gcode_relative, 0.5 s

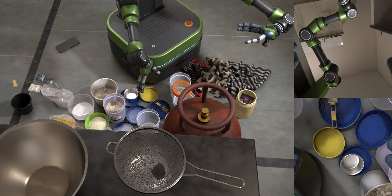R 287 -288 196, 8 -5 -100, 22 -97 7, 119, tips 0 -69 145, 12 68 147, -12 68 147. L 541 112 471, -59 -81 -1, 78 -57 26, 126, tips 0 72 145, 12 -71 147, -12 -71 147. Camera 1228 -1002 1708, -47 35 -81, 64 77 -4

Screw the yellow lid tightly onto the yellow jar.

T1 G91 G1 X-17.1 Y14.0 Z-69.0 A1.3 B2.5 C4.9 S119.3
T2 G91 G1 X0.0 Y0.0 Z0.0 A0.0 B0.0 C0.0 S126.0
